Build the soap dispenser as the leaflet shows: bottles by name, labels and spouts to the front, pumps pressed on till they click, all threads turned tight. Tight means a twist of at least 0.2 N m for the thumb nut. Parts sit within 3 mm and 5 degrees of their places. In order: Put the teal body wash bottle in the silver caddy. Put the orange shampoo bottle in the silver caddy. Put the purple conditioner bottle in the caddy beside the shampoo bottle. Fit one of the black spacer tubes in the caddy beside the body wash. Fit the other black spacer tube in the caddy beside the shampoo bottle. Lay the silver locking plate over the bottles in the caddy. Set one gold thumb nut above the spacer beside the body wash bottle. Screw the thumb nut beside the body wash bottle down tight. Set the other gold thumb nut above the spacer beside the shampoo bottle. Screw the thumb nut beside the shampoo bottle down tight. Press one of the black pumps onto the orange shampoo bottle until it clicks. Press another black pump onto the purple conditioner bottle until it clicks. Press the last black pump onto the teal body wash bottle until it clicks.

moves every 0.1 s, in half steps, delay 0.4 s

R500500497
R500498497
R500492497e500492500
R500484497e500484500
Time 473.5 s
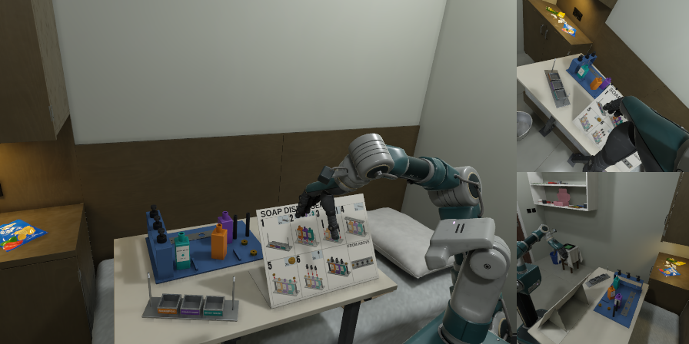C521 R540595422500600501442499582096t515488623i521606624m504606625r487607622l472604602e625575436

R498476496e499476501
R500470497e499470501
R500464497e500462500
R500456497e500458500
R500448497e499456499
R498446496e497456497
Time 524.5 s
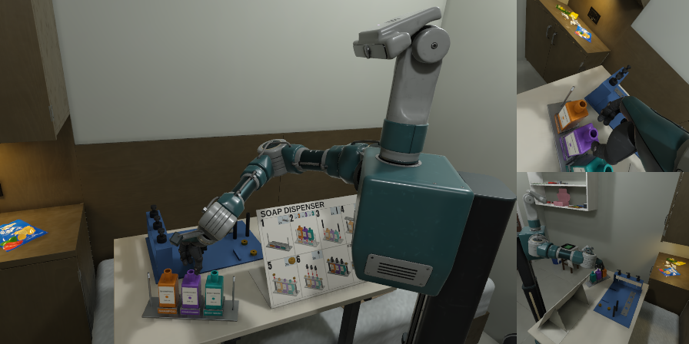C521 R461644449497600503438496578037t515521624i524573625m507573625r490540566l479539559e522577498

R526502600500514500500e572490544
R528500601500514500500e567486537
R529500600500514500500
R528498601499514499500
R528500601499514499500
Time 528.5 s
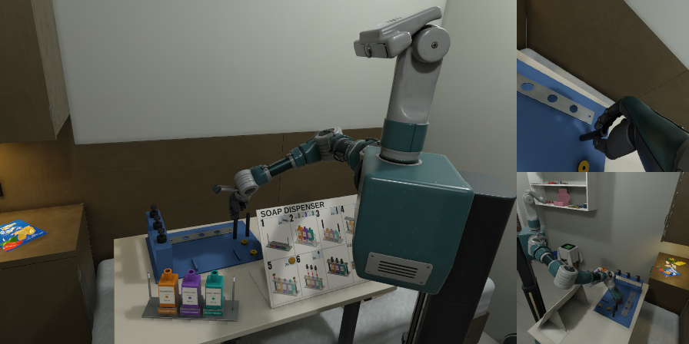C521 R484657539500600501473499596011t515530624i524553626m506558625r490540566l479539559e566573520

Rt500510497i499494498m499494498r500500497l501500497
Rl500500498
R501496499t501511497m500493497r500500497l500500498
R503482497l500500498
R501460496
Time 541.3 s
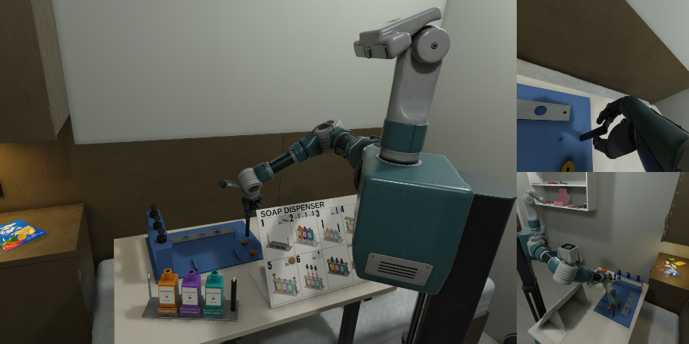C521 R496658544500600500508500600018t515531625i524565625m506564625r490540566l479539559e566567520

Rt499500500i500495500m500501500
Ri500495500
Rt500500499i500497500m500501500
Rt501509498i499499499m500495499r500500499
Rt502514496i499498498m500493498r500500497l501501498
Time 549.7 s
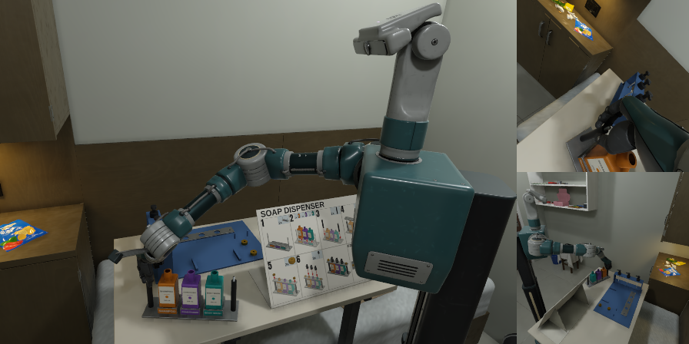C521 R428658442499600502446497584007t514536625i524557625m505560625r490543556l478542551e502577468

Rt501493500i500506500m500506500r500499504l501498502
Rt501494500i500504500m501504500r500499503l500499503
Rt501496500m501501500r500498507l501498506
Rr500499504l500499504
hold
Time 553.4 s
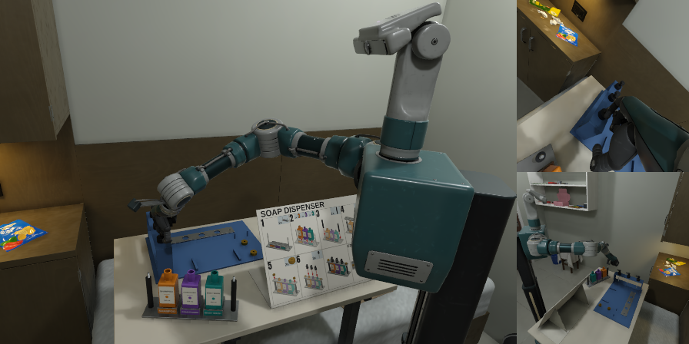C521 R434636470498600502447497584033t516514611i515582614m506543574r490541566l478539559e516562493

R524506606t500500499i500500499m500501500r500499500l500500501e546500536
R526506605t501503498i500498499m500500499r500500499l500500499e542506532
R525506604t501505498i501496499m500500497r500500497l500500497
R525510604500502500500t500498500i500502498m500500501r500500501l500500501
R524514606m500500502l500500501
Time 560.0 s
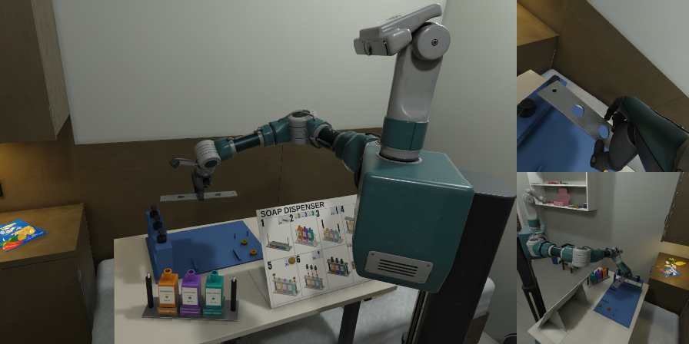C521 R452627514500600501467499595024t517520607i517574608m506545564r490543557l478542551e538557510

R513504385500510497500e448506462
R513502385499510499500e444504455
R513502385499510499500e445502450
R513502385500510500500
R512514392500510500500
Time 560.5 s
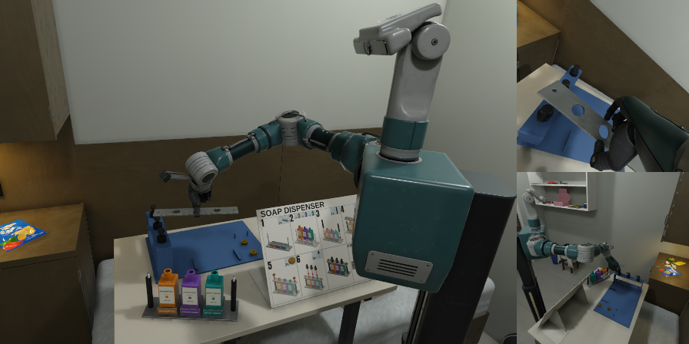C521 R455628485500600501477499597024t517520607i517574608m506545563r490543556l478542551e526558503

R511534402499508499500
R510558426499508499500
R505566457500506500500
R502552483500504500500
R503526494
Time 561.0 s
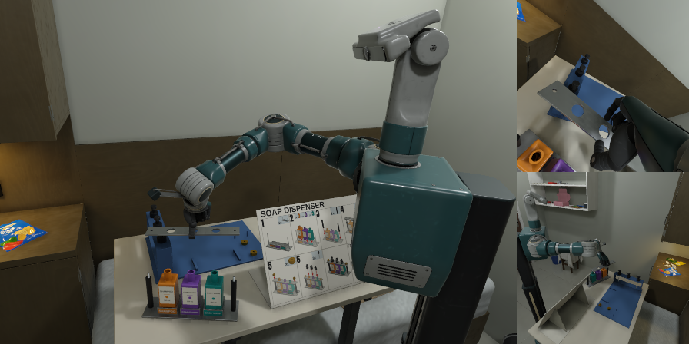C521 R457631457500600500485500599024t517520607i517574608m506545563r490543556l478542551e513562489

hold
hold
hold
hold
hold
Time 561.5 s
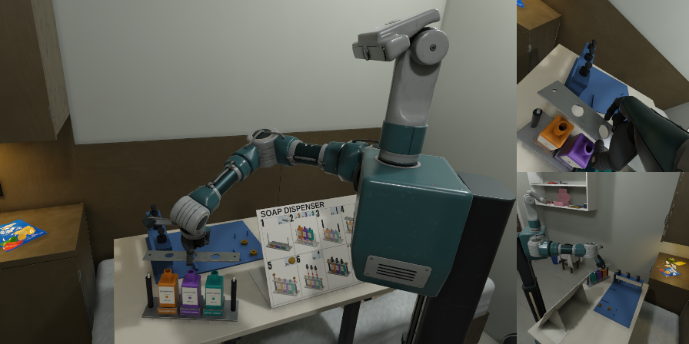C521 R458643449501600500489500599024t517520607i517574608m506545563r490543556l478542551e509569485

R501498499
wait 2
R502514483503500503500
R504530467507502504500
R503530462
R502516469
R501506482
R501506490
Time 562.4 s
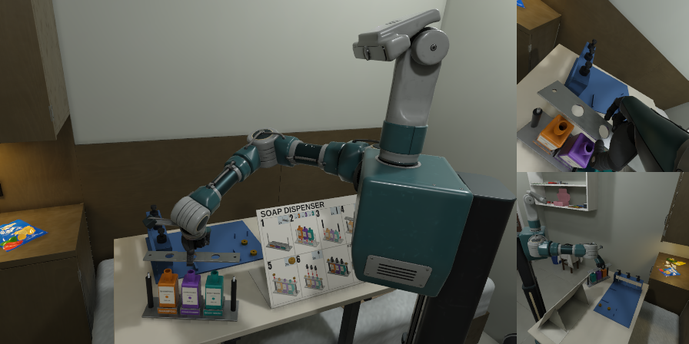C521 R458644448500600501489499599024t517520607i517574608m506545563r490543556l478542551e508571482

hold
hold
hold
hold
R503500497
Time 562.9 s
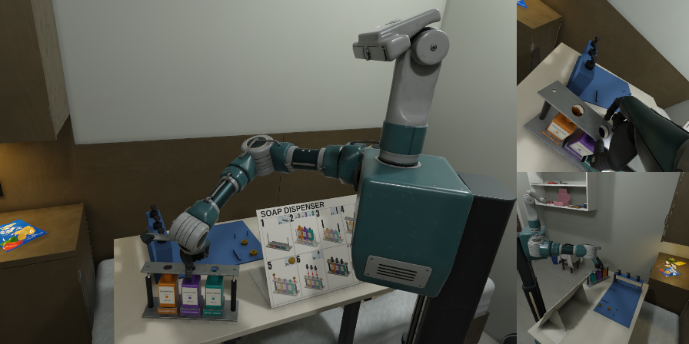C521 R458648443499600503490497599024t517520607i517574608m506545563r490543556l478542551e506574478

R503502497
R503506497
R500508497
R500508497
R501508499
R503508497
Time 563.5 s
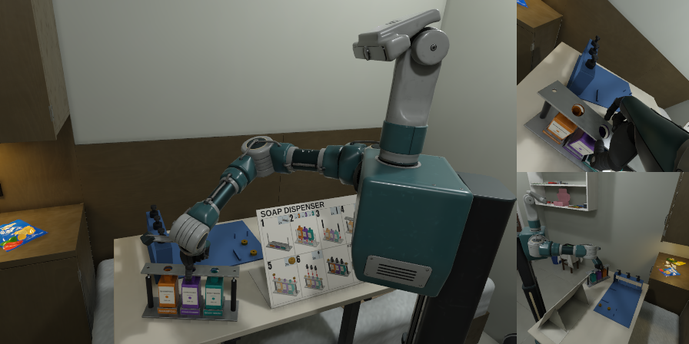C521 R458649443499600503490497599024t517520607i517574608m506545563r490543556l478542551e506574478

R503510497
R503510497
R501510499
R501508499
R501508499
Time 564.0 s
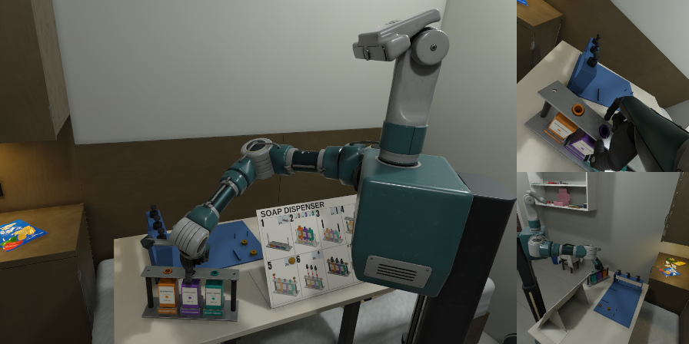C521 R458652442499600503490497599024t517520607i517574608m506545563r490543556l478542551e506576478

R501508499
R500510497
R501510496
R503508497
R503504497
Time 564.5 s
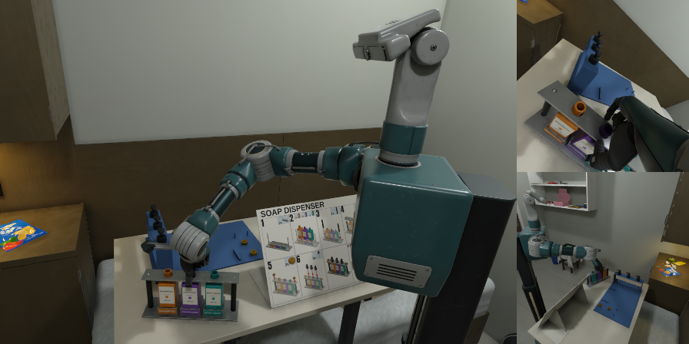C521 R458655443499600503490497599024t517520607i517574608m506545563r490543556l478542551e506577477

R503498497
hold
hold
hold
hold
hold
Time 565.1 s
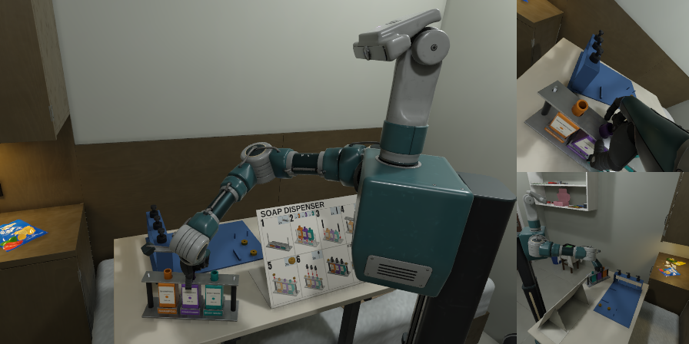C521 R458656443499600503490497599024t517520607i517574608m506545563r490543556l478542551e506578477

Rt501507498i501493497
Rt500501500i500499500
Rt500499500i500501500
Rt500498500i500502500
Rt499497500i500503500
Rt499495501i499505500m500499502r500499502l500499501
Rt498492506i498508506m500499505l501499504
Rt499494506i499507507r500498506l500499503
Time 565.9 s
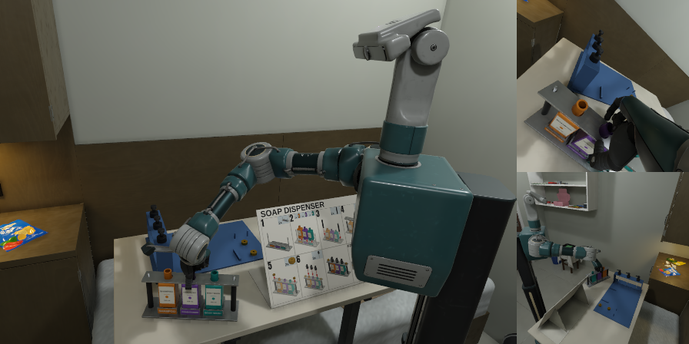C521 R458656443499600503490497599026t517519607i517574608m506545563r490543556l478542551e506578477

Ri499504505m500498506r500499504l501499505
Rt500499502m500500509l500500503
Rm500500509r500500502l500500503
Rm500502508l500500502
R501500499m500502507r500500502
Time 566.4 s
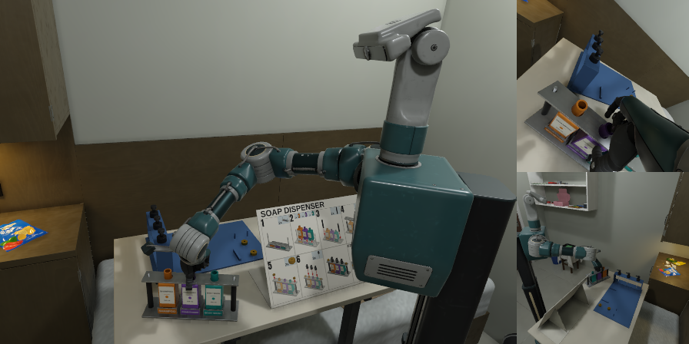C521 R458656443499600503490497599038t515511613i515584615m506543568r490541561l478540555e506578477

R501488499r500500502
R501476499l501500501
R501466499m500500501r500500502
R501466499m500499497l500499501
R503480497m500499496l500499501
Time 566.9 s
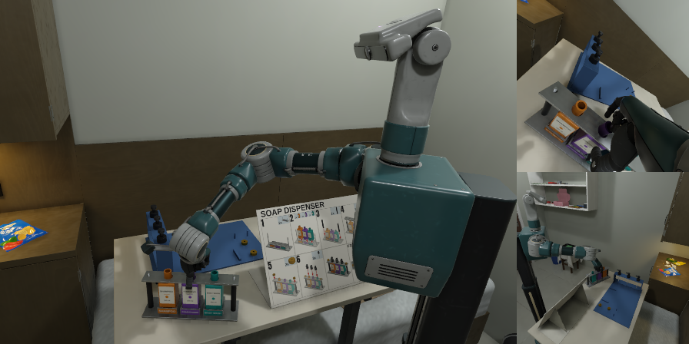C521 R458654442499600503490497599038t515511614i515584615m506544577r490541564l478540558e506577477

hold
R500498497m500500498
hold
hold
hold
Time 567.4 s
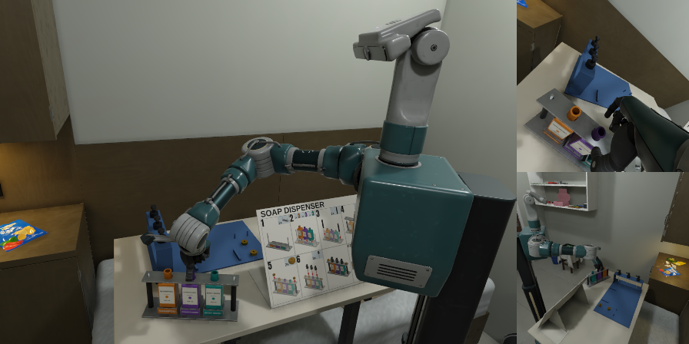C521 R458649443499600503490497599038t515511614i515584615m506544575r490541566l479539560e506575479

Rt500498502i500502503
Rt501493506i499508507
Rt500486509i500516509
Rt499481507i501515506
Rt498486503i501511501
Rt501492500i500505499
Rt500497499i500503499
hold
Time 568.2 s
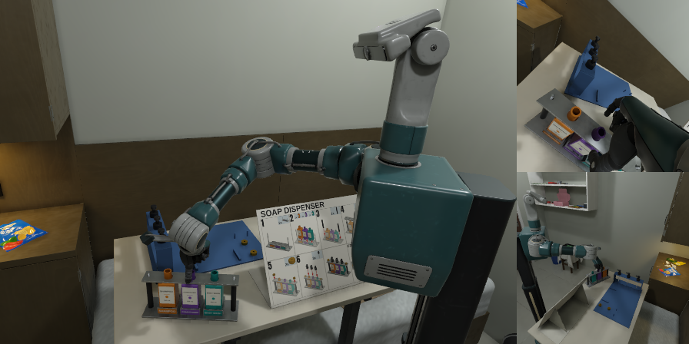C521 R458649443499600503490497599056t516500622i514598624m506544574r490541566l479539560e506575478

hold
hold
R504474504t500511502i500488502
R509454517501502499500t500516502i500483502
R519454546501504499500t500516501i500484501e522466541
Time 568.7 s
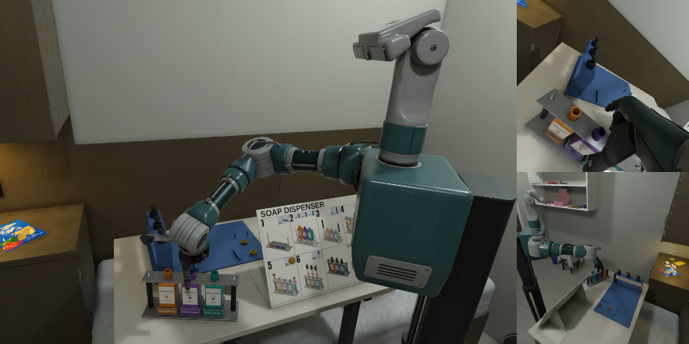C521 R458649443499600503490497599072t515488623i515606624m506544574r490541566l479539560e506575478

R534478574501504496500t500511500i500488500e538474559
R540496594500506494500t500510500i500489500e550486567
R542508598501506493500t500504500i500498500e555492567
R543512597503506494500t500510500i500494500m500500499r500500499l500500499
R542512595503504494500t500503500i500497500m500499500r500499500l501500500
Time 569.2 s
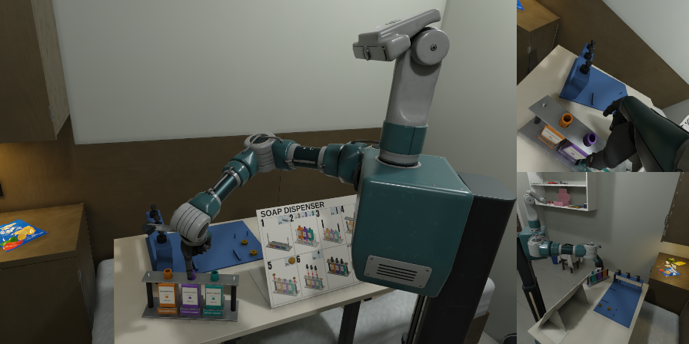C521 R461642449500600503492497600047t515504625i515588625m506544574r490541566l479539560e511569486

R542512595501506496500t500503500m500500501
R542514595500506494500t500502500i500496500m500500501e565496551
R543514597501506493500t501510499i501489499m500500498r500501498l500501498e559490543
R540512597503506494500t500501500i500499500m500500499r500501500l499500500
R542512595503506494500i500504500
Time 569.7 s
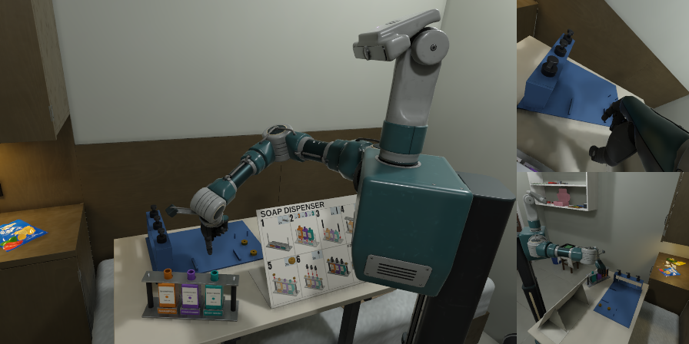C521 R471644474505600504496496600032t515514625i515579626m506543574r490540566l479539559e526568502

R540510597501506496500m500500501l500500501
R540514597501506496500
R542518595503506494500e553498523
R540530591503506494500e544500517
R534544583501504496500
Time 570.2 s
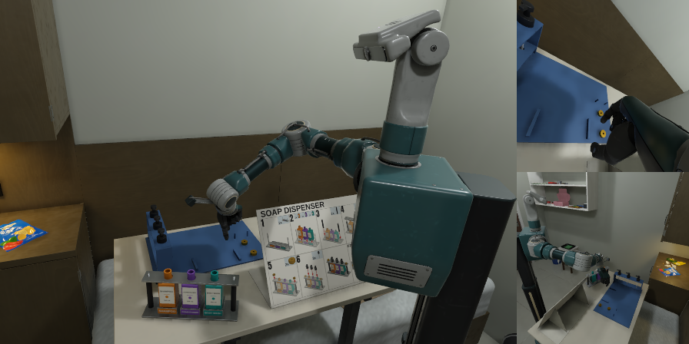C521 R482647500510599504501496600028t515517625i515577625m506543573r490541566l478539559e542567513

R528568566501504496500
R521582545501504496500
R512582522501504496500
R506568508e474530486
R501540499
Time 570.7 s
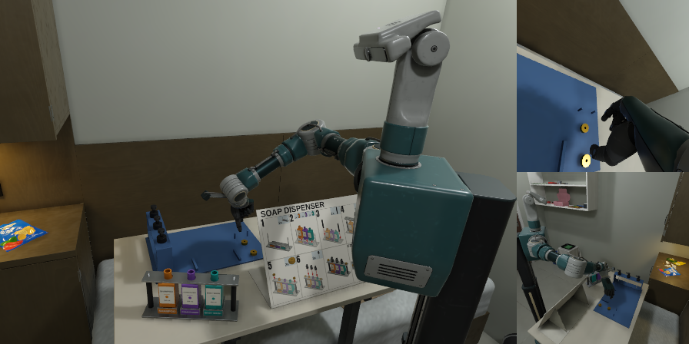C521 R491656523515599504506495600030t515516625i515578625m506543574r490541566l479539560e552569517

hold
hold
hold
R501498499
hold
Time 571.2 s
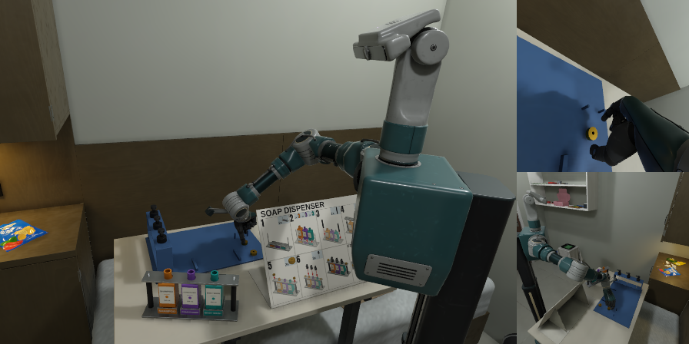C521 R493672528518598504508494600030t515516625i515578625m506543574r490541566l479539560e548576514

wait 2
R501508496500502500500t500507500i500495500
R501520496
R500526497t500507500i500495500
R501522499500500500500t500505500i500495500
R500512497t500505500i500495500
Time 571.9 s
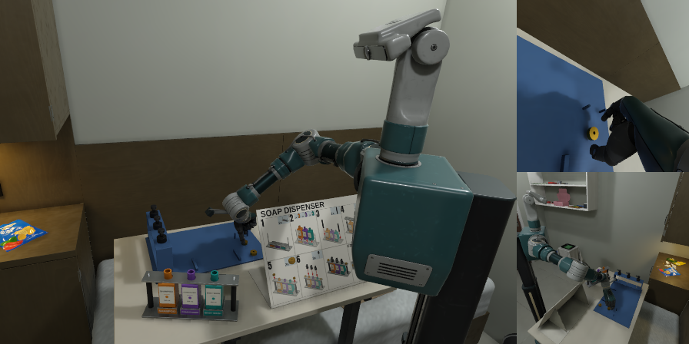C521 R493673528517598504508494600029t515517625i515577625m506543574r490541566l479539560e548576514

Rt500505500i500495500
Rt500505500i500495500
R503500497t500505500i500495500
Rt500505500i500495500
Rt500502499i500497499
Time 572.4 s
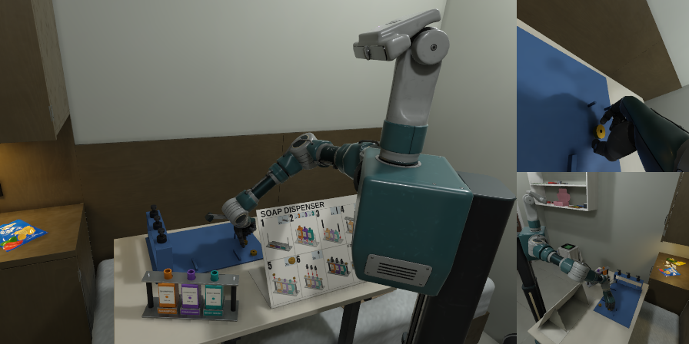C521 R493677528518598504509495599015t515526625i515569625m506543574r490541566l479539560e546579513

Rt501507498i501493498m500500499r500500499l500500499
Rt501512496i502488496m500500497r499500497l500500497
R501498499t501513496i502487496l501500497
Rm500500497r500500497
Rm500500497r500500497l501501498
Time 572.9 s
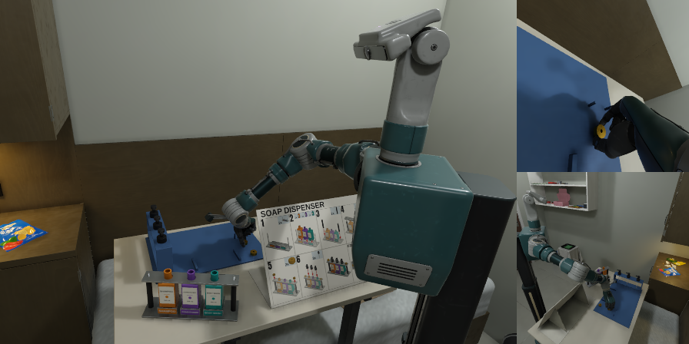C521 R493677528518598504508495599010t515529625i515566625m506543574r490541566l479539559e546579513

Rm500500497l501500498
R500490497m500500497r500500497l500500498
R501474496m500500497l500500498
R501452493500496500500m500500497r500501497l500500498
R500428489500490500500
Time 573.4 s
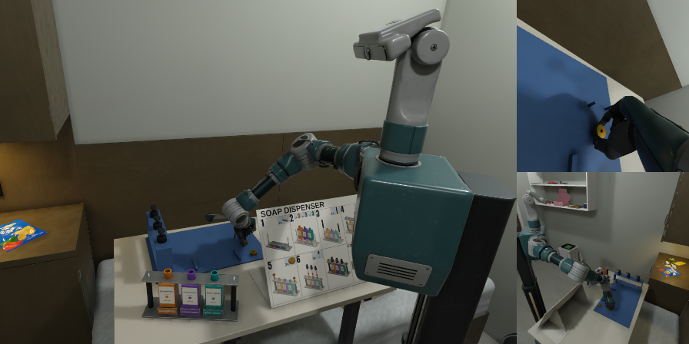C521 R493678528518598504509495599009t515530624i516565625m506543569r490541561l479540555e546579513

R495412476500484500500m500500497r500501498l500501498e524454515
R491408458500482500500
R484418435500480500500
R478436418500478500500m500501499r499501499l500501499
R475454404500476497500e469484489
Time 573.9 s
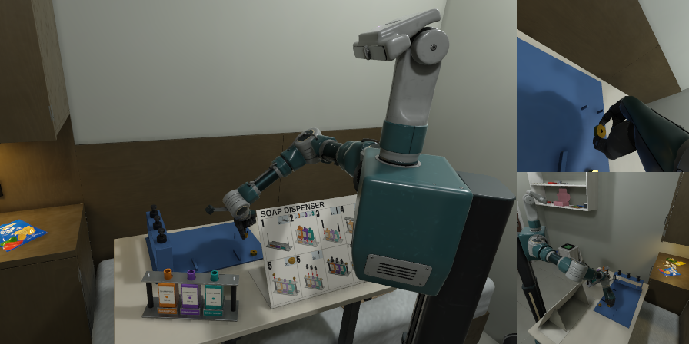C521 R493664526517598505502495600009t515530624i516565625m507544565r490541558l479540552e551572516

R474470397500476497500e459488485
R475478393500476500500e449492479
R481484390500476500500
R486484390500476500500
R493484391500476500500
